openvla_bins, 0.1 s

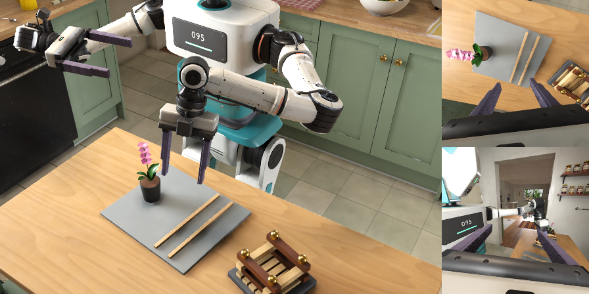R -269 -232 1228, 96 22 -17, -28 69 -67, 128. L -92 65 1158, -13 88 46, 97 22 -14, 80. Base. Camera 952, -1 -79 -61

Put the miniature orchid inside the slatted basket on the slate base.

128 128 128 128 128 128 255 110 120 136 143 135 125 159 128 128 128
